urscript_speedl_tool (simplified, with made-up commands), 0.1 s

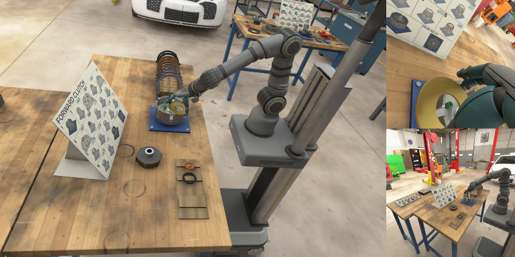R 48 634 886, 1 100 -1, -85 1 52, 81, tips 14 -2 105, 20 105 96, 4 91 105. Base. Camera 1660, 11 63 77, 99 -17 0

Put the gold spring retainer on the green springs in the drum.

speedl(in_tool([-0.172, 0.158, 0.019, 0.01, -0.01, -0.25]), a=5)
rq_move(29)
set_thumb([0.000, 0.000, 0.000])
set_index([0.000, 0.000, 0.000])
set_middle([0.000, 0.000, 0.000])
set_base([0.000, 0.000, 0.00])
